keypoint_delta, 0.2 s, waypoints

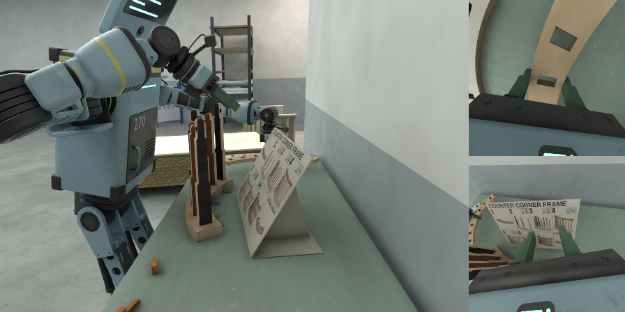R -11 82 760, 72 64 25, 33 0 -94, 44. L 160 414 1431, 0 100 1, -1 1 -100, 56. Base. Camera 471, -1 27 96, 100 2 0

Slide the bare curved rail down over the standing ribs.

R498500499501500501501499501 L499498500499501509499501489 B481498490
